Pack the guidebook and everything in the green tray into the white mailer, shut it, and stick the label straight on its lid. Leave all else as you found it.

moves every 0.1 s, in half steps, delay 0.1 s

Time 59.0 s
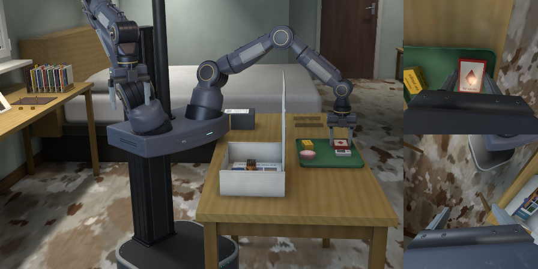C517 R439587627500600500590500544100e405508695 L633655713500600500598500481058e578548740

L499498502500500500497
L499494502
L499466502
L497434501e478464502
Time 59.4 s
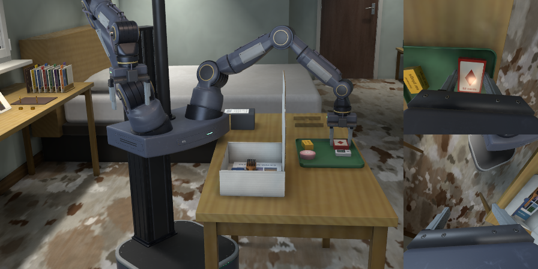C517 R439587627500600500590500544100e405508695 L633655713500600500598500481058e578548740

L497406501
L491396501
L468402500
L439422502
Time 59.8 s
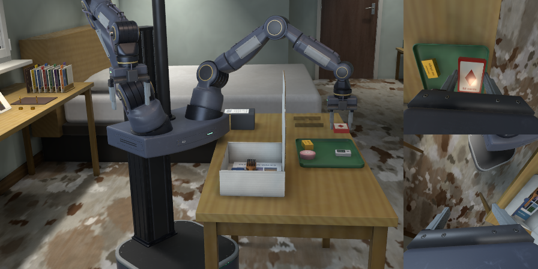C517 R439587627500600500590500544100e405508695 L632635713500600500598500482058e572538742

L415454504
L398480503500498500500
L392496503
L388498502
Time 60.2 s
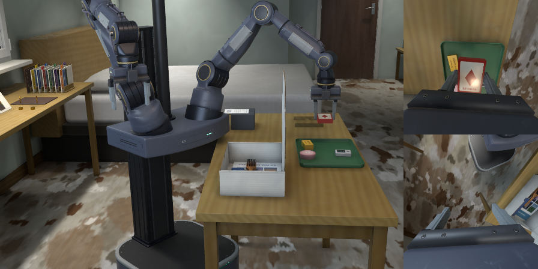C517 R439587627500600500590500544100e405508695 L614627713500600499598500482058e561524747

L387500504
L392498503
L388498502
L392498503
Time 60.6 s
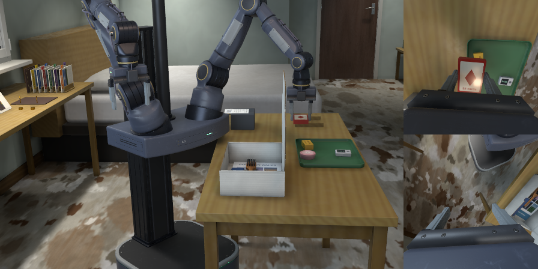C517 R439587627500600500590500544100e405508695 L587627714500600500598500482058e547514753

L388498502502498501500
L392498497
L393498482
L403500462
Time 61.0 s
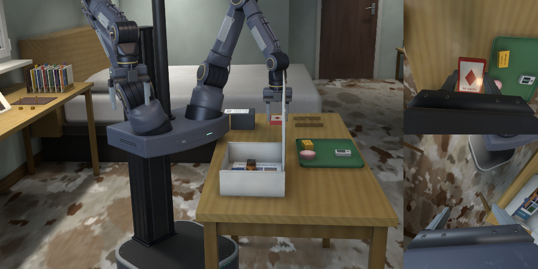C517 R439587627500600500590500544100e405508695 L564627712501600500599500483058e539509757

L424500436
L445498414499498502500e487504435
L464498400
L476498394
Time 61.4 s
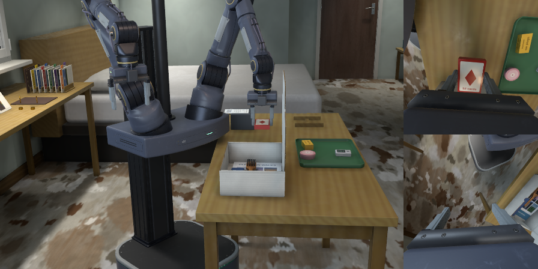C517 R439587627500600500590500544100e405508695 L551627695500600500599500484058e536510744

L481500394
L482498392
L483498395
L482498392498498499500
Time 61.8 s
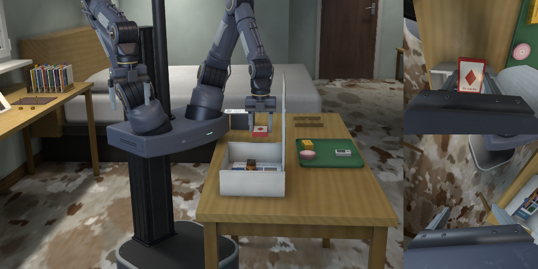C517 R439587627500600500590500544100e405508695 L548627672500600501599500484058e534516728

L482498392
L483498395
L483498395
L484498393
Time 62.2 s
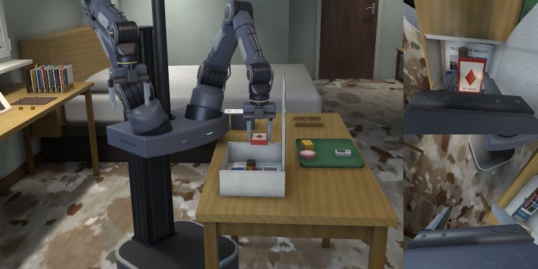C517 R439587627500600500590500544100e405508695 L544627649500600501599500485058e532525712

L483498395
L484500397
L484512402498498499500
L485528411
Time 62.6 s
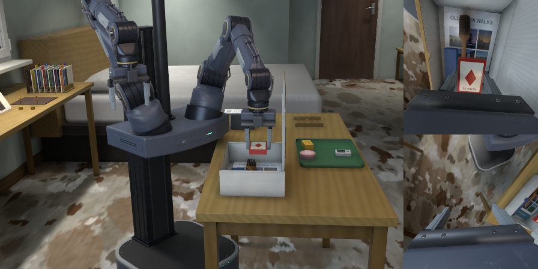C517 R438587627500600500590500544100e405508695 L541628629500600501599500485058e530535701

L491556441
L497580475
L501586496
L502576501
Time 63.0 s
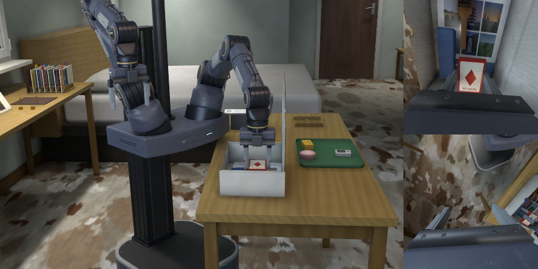C517 R439587627500600500590500544100e405508695 L539641618500600501599500486058e528551690

L501560503
L501540503
L501520503
hold
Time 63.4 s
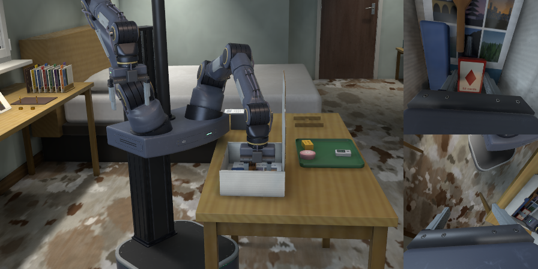C517 R438587627500600500590500544100e405508695 L539654618500600500599500486058e528558687

hold
hold
L499498502500500500509
hold
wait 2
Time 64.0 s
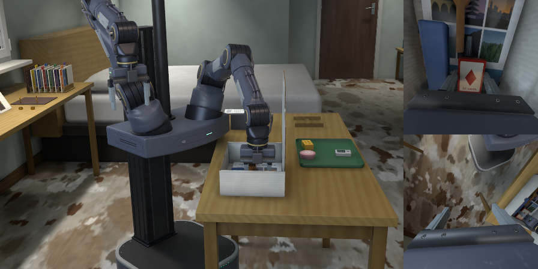C517 R438587627500600500590500544100e405508695 L539654618500600500599500486066e528559687

L501480503
L501448503
L499416504
L500396504
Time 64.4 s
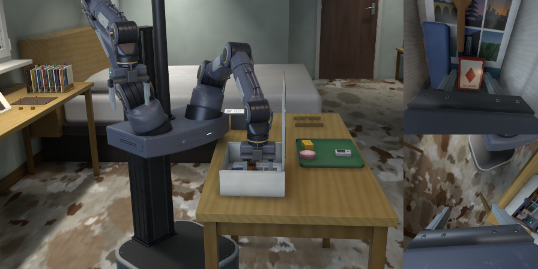C517 R439587627500600500590500544100e405508695 L539647618500600500599500486067e528553689

L503400525500506500508
L509422559500516500500
L514452591500524500500e513410567
L516480607500528500500
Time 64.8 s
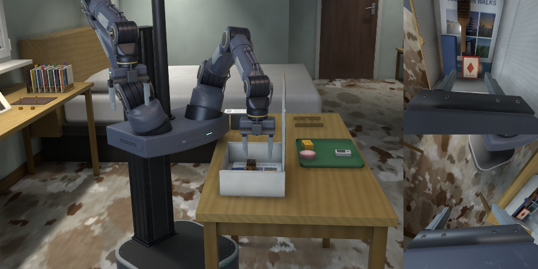C517 R438587627500600500590500544100e405508695 L540629626500600500598500479073e530537700

L517494616500530500500
L515500615502530501500
L517498616502530501500
L517498616502530501500
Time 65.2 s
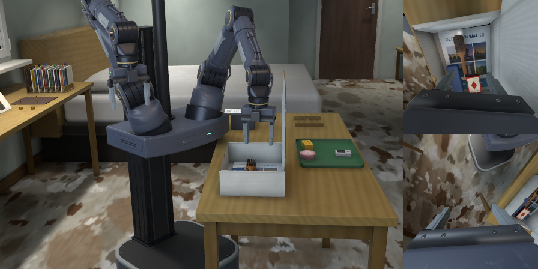C517 R439587627500600500590500544100e405508695 L543627646500600499592499460075e533526712

L517500618500528500500
L515500615500528500500
L517500618502530501500
L515500615502530501500
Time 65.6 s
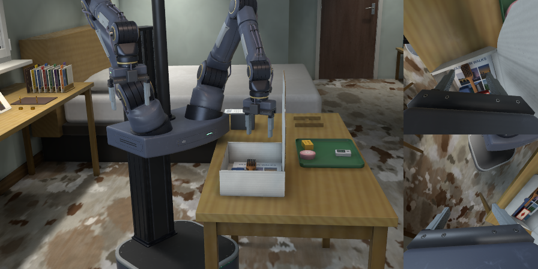C517 R439587627500600500590500544100e405508695 L547627674500600499580499439075e539515734

L516500613502530501500
L517498612500530500500
L528500610500532500500
L543506600503534499500
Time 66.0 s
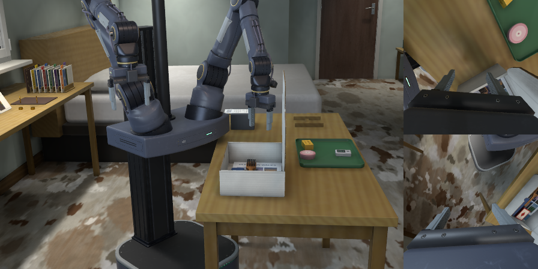C517 R439587627500600500590500544100e405508695 L550627695500600499566500425075e541511748

L566512579503536499500
L588518549500536500500
L603520516500534500500
L607524494500534500500
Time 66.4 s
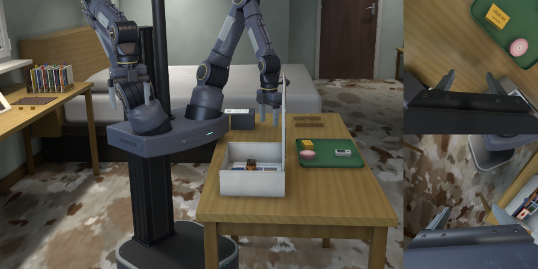C517 R439587627500600500590500544100e405508695 L566630712500600499542500409075e547513758

L603522471501534498500
L596520451501534498500e554542450
L577514429501536498500
L554510409500534500500
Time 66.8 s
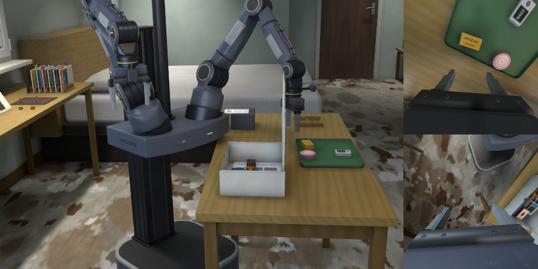C517 R439587627500600500590500544100e405508695 L588635705499600500518500402075e559522749

L533504403498532499500
L516500414498524499500
L505498442499516497500
L499498474
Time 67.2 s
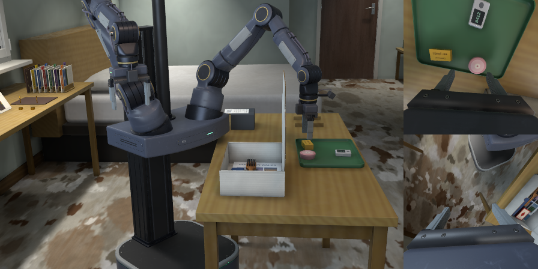C517 R439587627500600500590500544100e405508695 L595636686499600500497500400075e564530738

hold
hold
hold
hold
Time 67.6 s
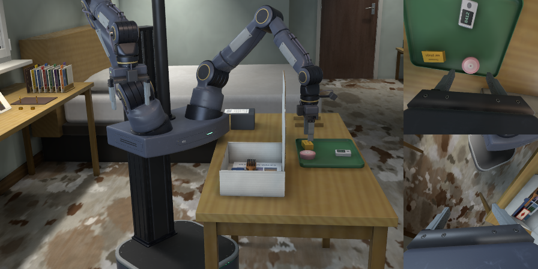C517 R439587627500600500590500544100e405508695 L595636684500600500496500400075e563530738

L499530502
L497558503
L497568503
L499560504
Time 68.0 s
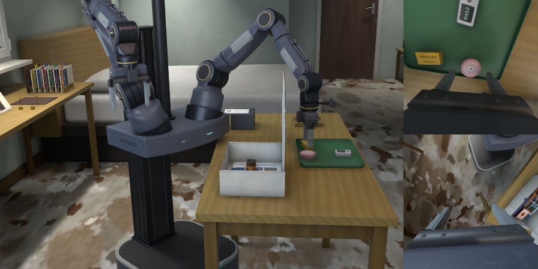C517 R439587627500600500590500544100e405508695 L594646684500600500496500400075e566534735

L499552502
L499540502500500500497
L499522502
L499510502
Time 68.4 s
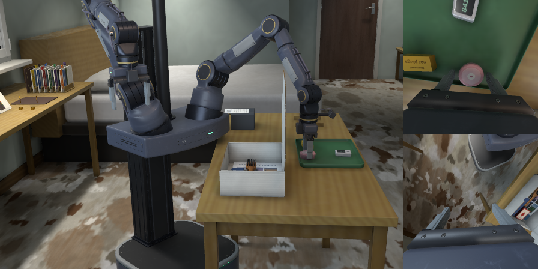C517 R439587627500600500590500544100e405508695 L594654684500600500496500400075e568538732

hold
L499498502500500500497
hold
L500498500500500500497
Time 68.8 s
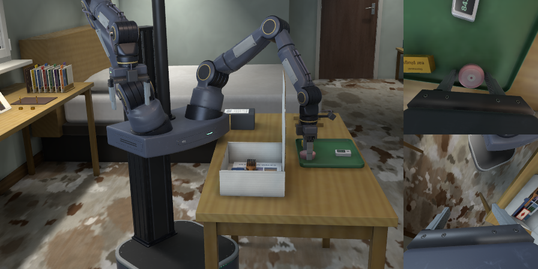C517 R439587627500600500590500544100e405508695 L594655684500600500496500400068e569539732

hold
L497500501500500500497
hold
L499498502500500500497
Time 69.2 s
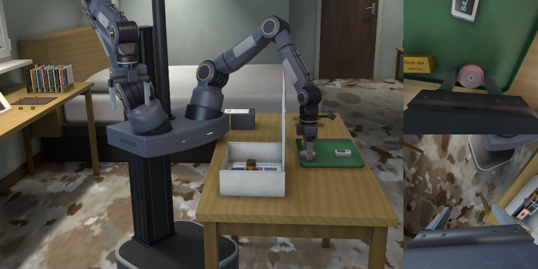C517 R439587627500600500590500544100e405508695 L594655684500600500496500400062e569539731

hold
L499498502498500499497
hold
hold
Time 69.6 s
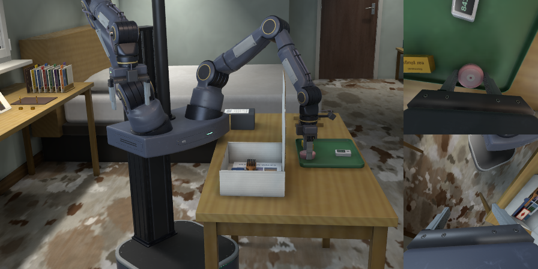C517 R439587627500600500590500544100e405508695 L594655684500600500496500400058e569539732

L500468500
L500434500
L499406502500500500500
L497398507500498500500
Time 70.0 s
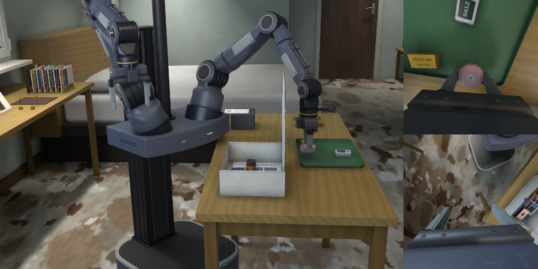C517 R439587627500600500590500544100e405508695 L594644685500600500496500400058e566533736

L496404533500492500500
L493424562501484503500
L487456589501476503500
L475482598500472500500
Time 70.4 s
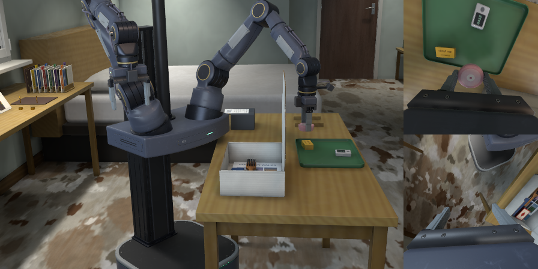C517 R439587627500600500590500544100e405508695 L593628693500600500504500400058e561524745

L451496588500468500500e455458551
L425498567500466500500
L404498542502468501500
L394498525502470501500
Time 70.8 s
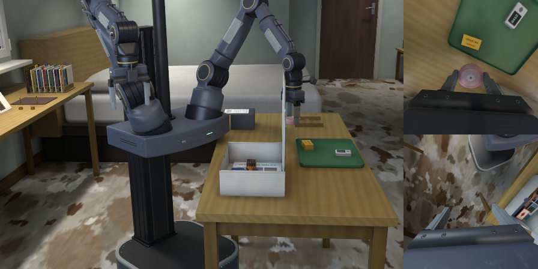C517 R439587627500600500590500544100e405508695 L581627710500600499527499404058e551516757

L395500506500470500500
L394500491500466500500
L409498465502464501500
L426498437502464501500
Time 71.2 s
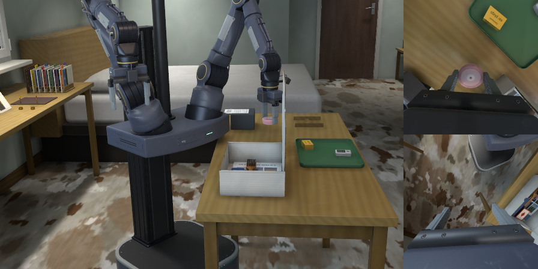C517 R439587627500600500590500544100e405508695 L559627710500600500549500413058e543511760

L452500413499466502500
L469500398499468502500
L479500393500470500500
L483498395500472500500
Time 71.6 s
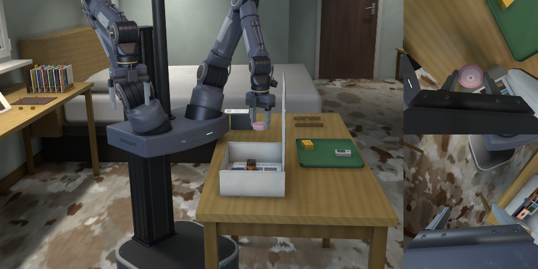C517 R439587627500600500590500544100e405508695 L549627688500600501571501429058e541513742

L484498391498470499500
L484498393498470499500
L485500395498472499500
L484498393497472501500
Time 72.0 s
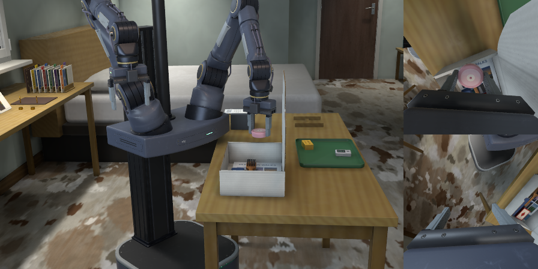C517 R439587627500600500590500544100e405508695 L546627667500600501583500444058e539517729

L484498393499472502500
L485498395500472500500
L485500394498472499500
L485500395498472499500
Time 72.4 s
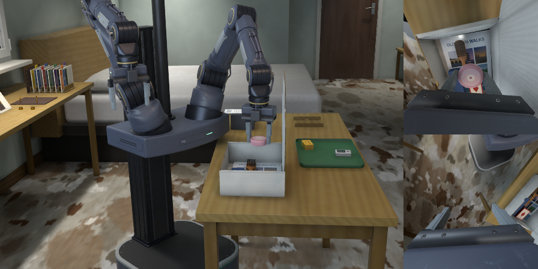C517 R438587627500600500590500544100e405508695 L543627641500600501594501465058e534529708

L484500393498472499500
L487506401498472499500
L490534421498478499500
L493564450498486499500
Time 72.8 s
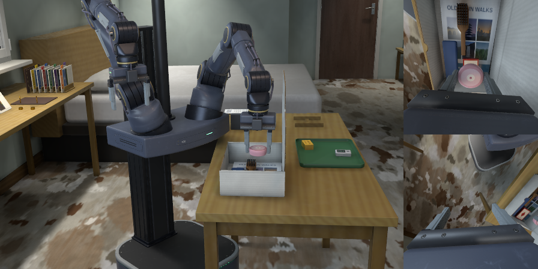C517 R438587627500600500590500544100e405508695 L539631621500600501599500483058e529545693

L499580476
L500576494
L501560503
L501542503
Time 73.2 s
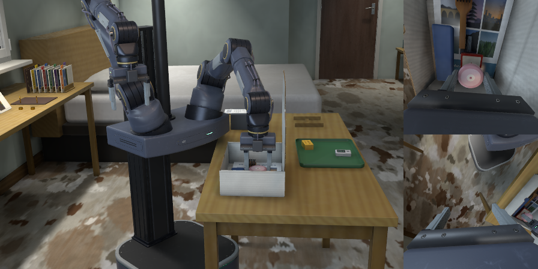C517 R439587627500600500590500544100e405508695 L539646618500600501599500486058e529555688

L501520503
L499506502
hold
hold
L499498502500500500509
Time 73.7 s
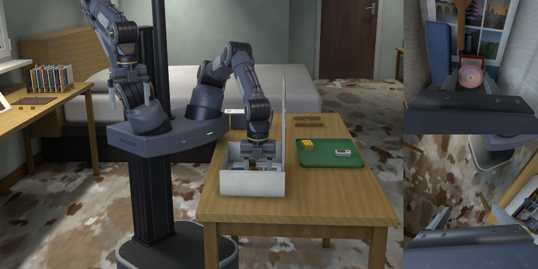C517 R438587627500600500590500544100e405508695 L539649617500600500599500486058e529557688

hold
hold
L501498503
hold
hold
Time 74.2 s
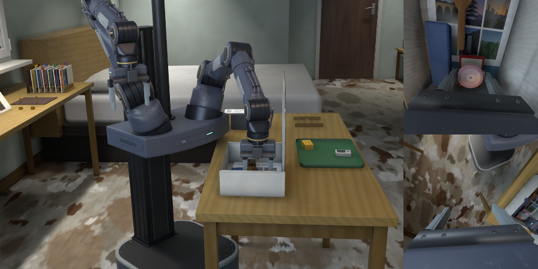C517 R438587627500600500590500544100e405508695 L539649617500600500599500486067e529557688

L499480502
L499450504
L499420508500500500508
L502404516
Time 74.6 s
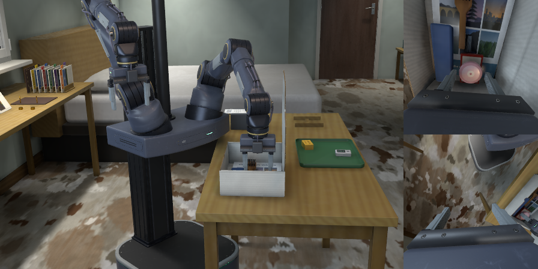C517 R439587627500600500590500544100e405508695 L539642618500600500599500486067e529554689

L506414539
L510444573e504416555
L515472600500502500500
L518490610
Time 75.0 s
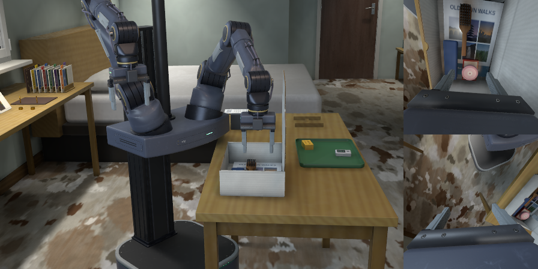C517 R439587627500600500590500544100e405508695 L540628628500600500599500486075e529539697

L519498610
L518500610500502500500
L518500614
L518500614
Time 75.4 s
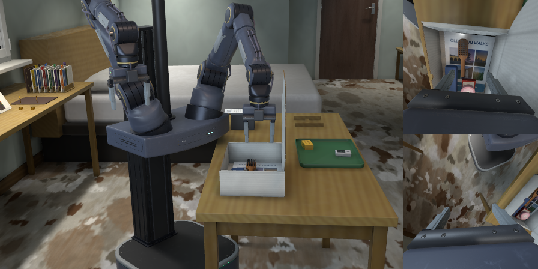C517 R439587627500600500590500544100e405508695 L544627651500600499599500484075e533525713

L515498611502502501500
L517498612
L517500612
L517500612
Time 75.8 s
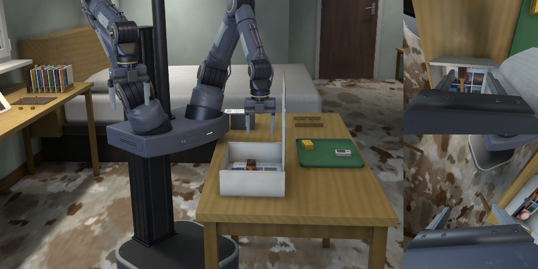C517 R439587627500600500590500544100e405508695 L548627678500600500599500483075e536514733

L518498610500502500500
L519498610
L527502607502502501500
L542506598502502501500
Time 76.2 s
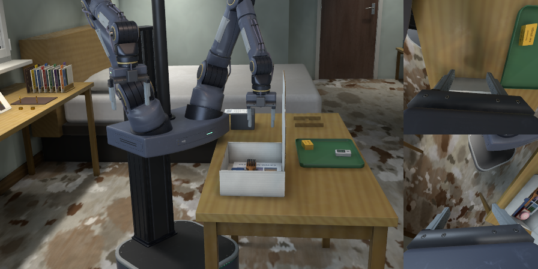C517 R439587627500600500590500544100e405508695 L552627698500600499598500482075e537510746

L565512577
L586518548500502500500
L602522520
L604522497501502498500
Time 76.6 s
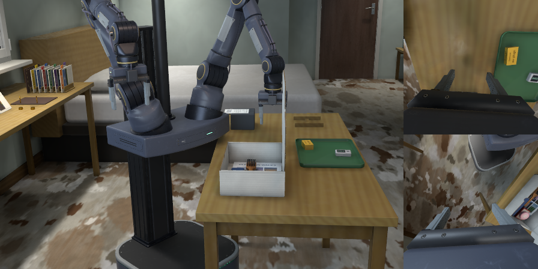C517 R439587627500600500590500544100e405508695 L570631712499600499598501481075e544512754

L603520484501502498500
L604518476
L602514469e546542458
L600510464500502500500
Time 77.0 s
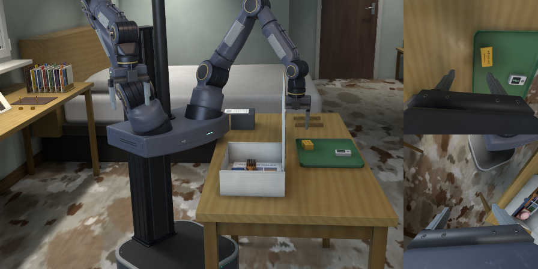C517 R439587627500600500590500544100e405508695 L590635708499600500598501480075e552518748

L598506457
L596502451499502497500
L595498449
L596498447
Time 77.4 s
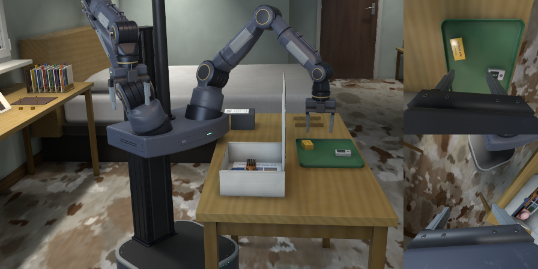C517 R439587627500600500590500544100e405508695 L613636697499600500598501478075e565532737

L585498451
L572498459500502500500
L547498473
L521498489
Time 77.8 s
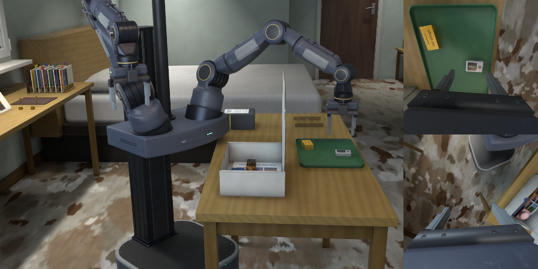C517 R439587627500600500590500544100e405508695 L628636688499600501597501477075e572544730

hold
L499498502499500497500
hold
hold
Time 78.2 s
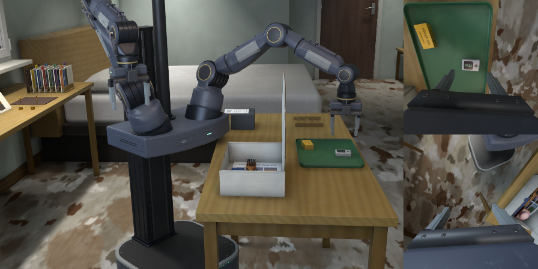C517 R439587627500600500590500544100e405508695 L629636688500600500597500477075e572545730

L498528495
L497556490
L497568490
L497562492
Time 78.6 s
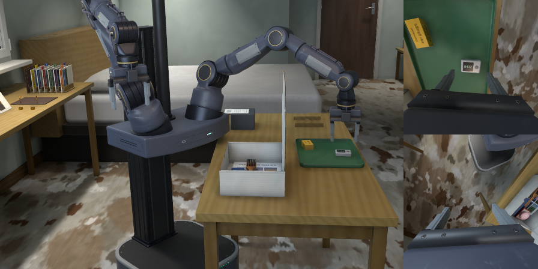C517 R439587627500600500590500544100e405508695 L629646686500600500597500477075e574550728

L497552497
L498540499498498499497
L500524500
L499510502
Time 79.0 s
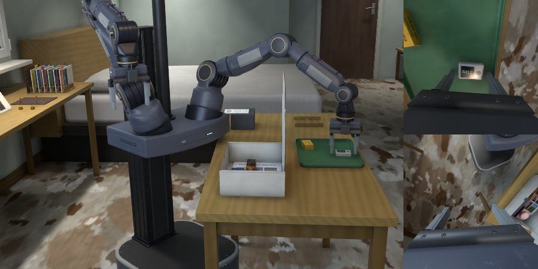C517 R439587627500600500590500544100e405508695 L629655686500600500598500478075e576555726

hold
L497498501501502498497
hold
L500498500500500500497
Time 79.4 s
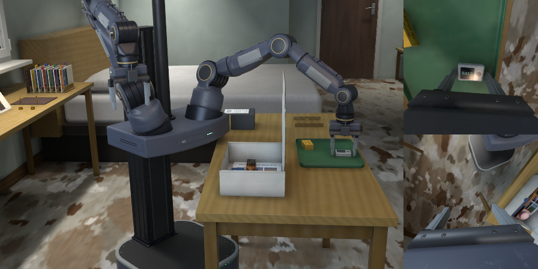C517 R439587627500600500590500544100e405508695 L629655685501600500597499477069e576555726

L499498502
L499498502500500500497
L497498501500500500500
L499498502500500500497
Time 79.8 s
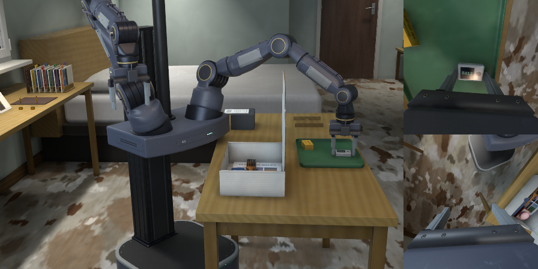C517 R439587627500600500590500544100e405508695 L629655686501600500597499478063e576555726

hold
L499498502500500500497
hold
L498494499500500500497
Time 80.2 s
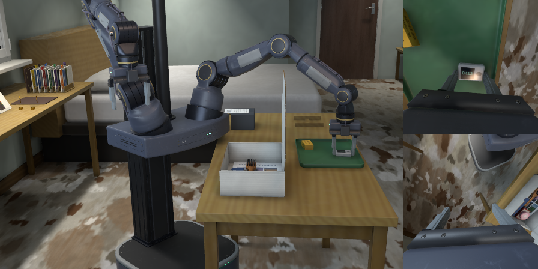C517 R439587627500600500590500544100e405508695 L629655686500600500597500478058e576555726

L498466499
L499432502
L499406504
L493398506500496500500
